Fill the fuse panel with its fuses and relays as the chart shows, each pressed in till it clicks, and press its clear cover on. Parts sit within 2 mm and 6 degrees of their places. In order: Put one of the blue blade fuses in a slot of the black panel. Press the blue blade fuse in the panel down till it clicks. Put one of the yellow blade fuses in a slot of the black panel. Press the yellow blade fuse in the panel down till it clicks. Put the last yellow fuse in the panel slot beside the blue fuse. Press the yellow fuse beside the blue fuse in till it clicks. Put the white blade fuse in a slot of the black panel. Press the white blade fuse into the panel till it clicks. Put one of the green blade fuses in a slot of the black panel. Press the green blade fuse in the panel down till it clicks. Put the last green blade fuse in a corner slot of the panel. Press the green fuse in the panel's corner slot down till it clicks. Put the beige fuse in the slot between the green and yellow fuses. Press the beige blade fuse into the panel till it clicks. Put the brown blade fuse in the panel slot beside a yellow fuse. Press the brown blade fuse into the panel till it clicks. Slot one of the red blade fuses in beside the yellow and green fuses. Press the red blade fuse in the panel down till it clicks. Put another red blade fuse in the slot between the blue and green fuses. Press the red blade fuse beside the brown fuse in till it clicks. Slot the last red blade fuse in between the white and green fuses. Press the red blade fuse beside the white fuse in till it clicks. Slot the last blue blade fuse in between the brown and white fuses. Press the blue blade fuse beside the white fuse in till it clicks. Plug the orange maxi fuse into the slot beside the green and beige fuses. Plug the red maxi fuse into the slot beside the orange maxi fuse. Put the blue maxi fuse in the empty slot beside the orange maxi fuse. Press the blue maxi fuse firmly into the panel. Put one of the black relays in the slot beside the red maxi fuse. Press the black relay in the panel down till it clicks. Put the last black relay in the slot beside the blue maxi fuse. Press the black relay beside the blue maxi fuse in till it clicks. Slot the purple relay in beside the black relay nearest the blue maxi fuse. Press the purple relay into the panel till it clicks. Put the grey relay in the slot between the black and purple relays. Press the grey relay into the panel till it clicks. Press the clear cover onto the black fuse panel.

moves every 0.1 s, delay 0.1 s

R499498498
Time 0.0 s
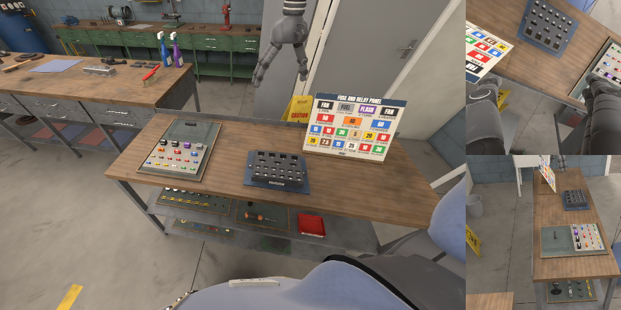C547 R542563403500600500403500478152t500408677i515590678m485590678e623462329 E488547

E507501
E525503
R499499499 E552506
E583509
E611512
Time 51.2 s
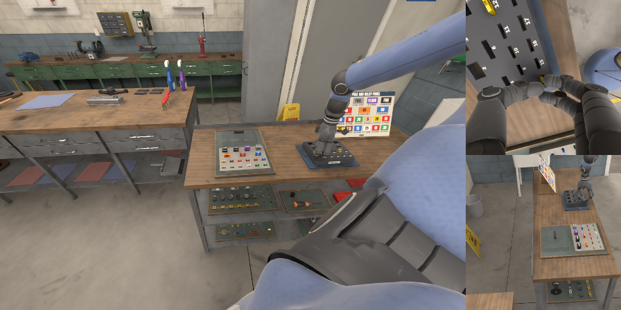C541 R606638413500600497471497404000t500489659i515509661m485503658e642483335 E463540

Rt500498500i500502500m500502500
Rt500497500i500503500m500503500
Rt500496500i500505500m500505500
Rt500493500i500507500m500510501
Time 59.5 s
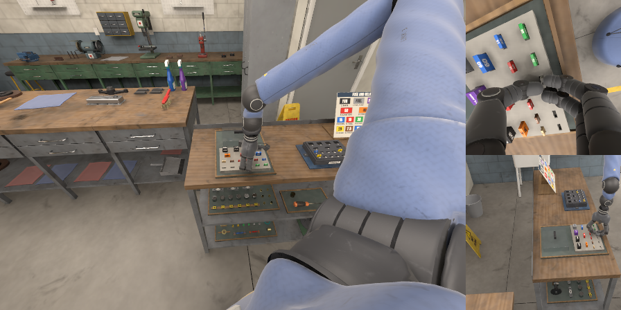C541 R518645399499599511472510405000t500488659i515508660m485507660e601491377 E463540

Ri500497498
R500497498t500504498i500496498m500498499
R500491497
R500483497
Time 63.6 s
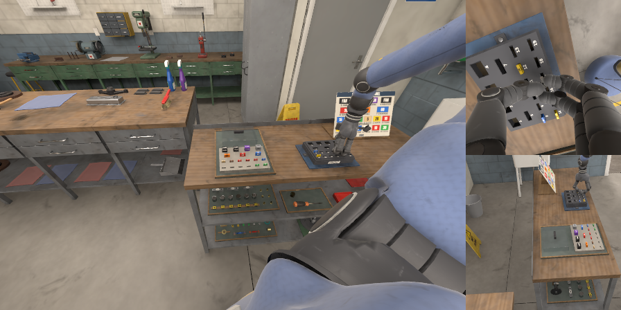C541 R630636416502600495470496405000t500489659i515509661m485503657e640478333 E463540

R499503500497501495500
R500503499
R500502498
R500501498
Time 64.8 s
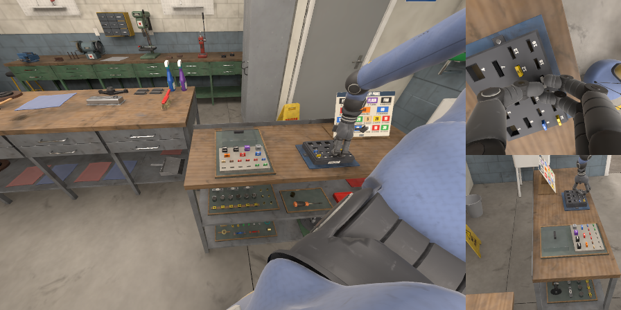C541 R631638416507600492469495405000t500489659i515509661m485503658e639480337 E463540

Rt500496500i500504500m500504500
Rt500495500i500505500m500505500
Rt500494500i500507499m500511501
Rt500497500i500505499m500510502
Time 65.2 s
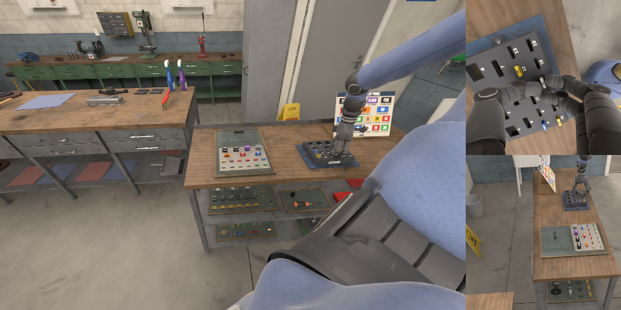C541 R631639416506600492469495405005t500484659i515514661m485508658e639480337 E463540

hold
Ri500501500
Rm500502501
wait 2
R500493498
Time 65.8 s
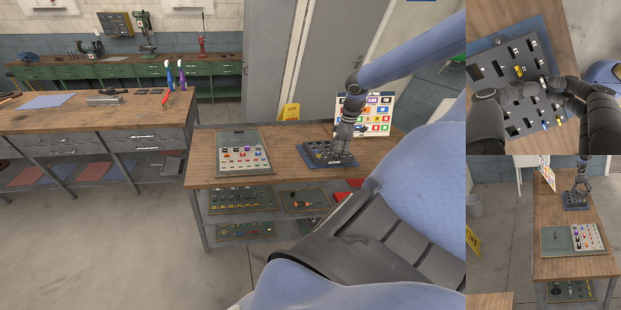C541 R631639416506600492469495405012t500482659i515517660m485516660e639480337 E463540

R500488498
R500489497500499502500
R500493494499498503500
R501495489499499504500
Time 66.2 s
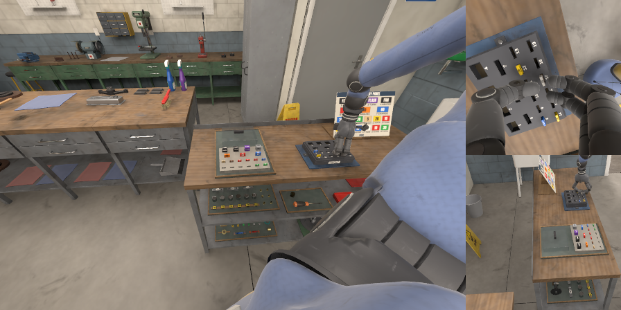C541 R631635415505600492470494405012t500482659i515517660m485516660e639478334 E463540

R502496485500499504500
R502499488
R500501495
R499504499
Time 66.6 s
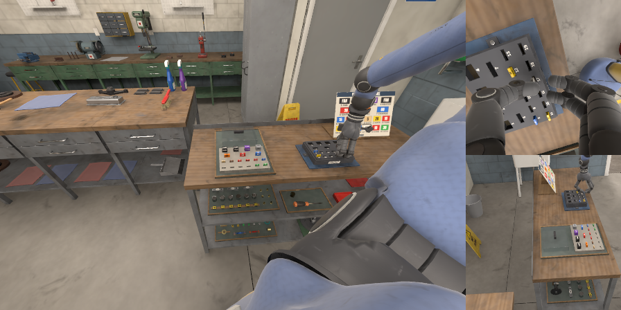C541 R631635411501600492472493404012t500482659i515517660m485516660e640477331 E463540

R500504500
R500503500
R500503499t500499501
R500505499
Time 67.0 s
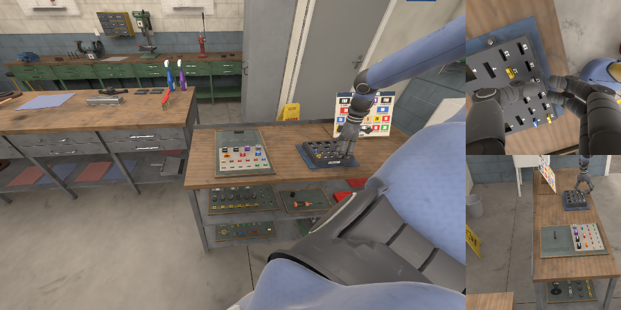C541 R631637411501600492472492404010t500484657i515517660m485516660e641478331 E463540

R501506500t500497502
R501506500t500496503
R500507499t500495505
R500509498t500494506
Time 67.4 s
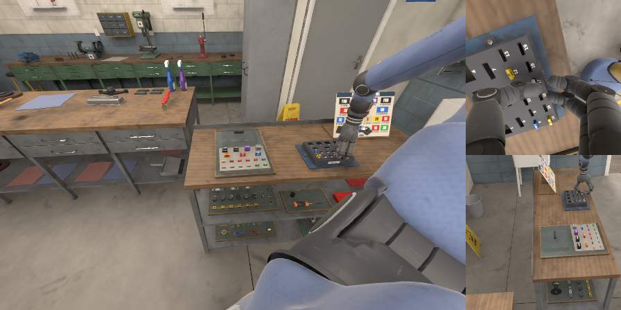C540 R632638412501600492472493404008t500486655i515517660m485516660e641479333 E463540

R500510497t500493507
R500512497t500492508
R500512498t500491508
R499512497t500490509
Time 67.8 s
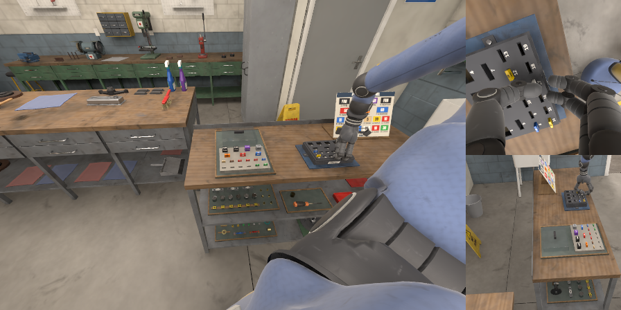C540 R632640412501600493472494404007t500486654i515517660m485516660e642480333 E463540

Rt500488511
Rt500487511
Rt500486512
R499510497t500485513
R499503497t500484514
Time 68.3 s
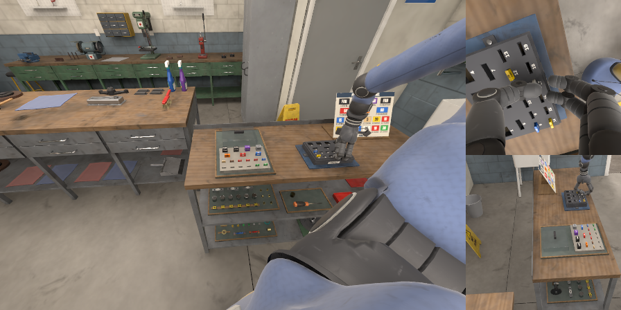C540 R632640413501600494471494404008t500486654i515517660m485516660e642480333 E463540

R497494497t500483514
R488485497t500483512
R477481497500500500500
R463485495501500500500t500496502
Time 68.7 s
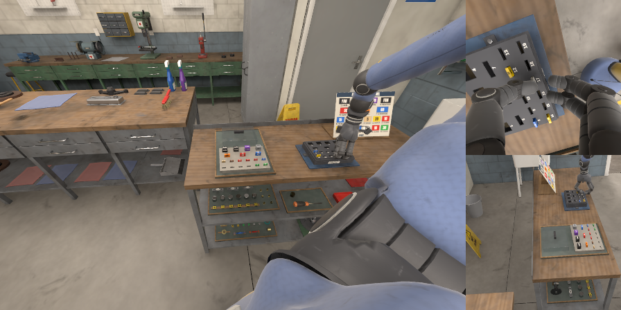C541 R628635411501600493472493404022t500472667i515517660m485516660e640476330 E463540

R454491493502500500500t500509494
R450497493502500501500t500512491
R448499494502500501500t500510492
R447499494503500501500t500505496e498507512
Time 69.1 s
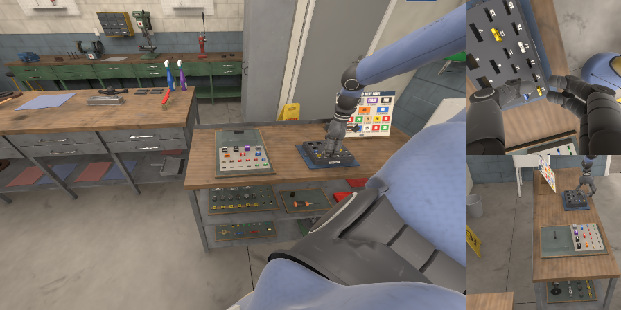C541 R611632409501600496472496404017t500477663i515517660m485516660e640476330 E463540

R447499494503500501500
R447498494503500501500
R447499494503500501500
R447499493502500501500
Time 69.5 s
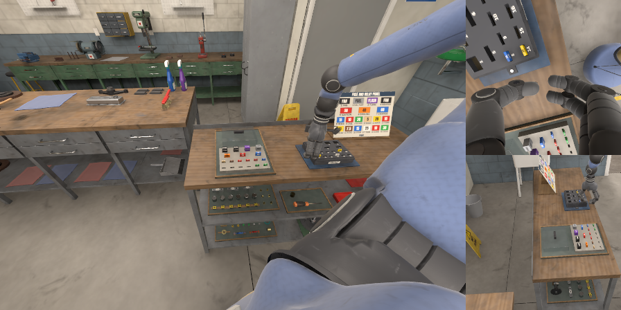C541 R586633407501600501472501404012t500481659i515517660m485516660e638479337 E463540

R447499494502500501500
R447499494503500501500e490513524
R447499494503500501500e486511526
R446499493503500501500e483511528
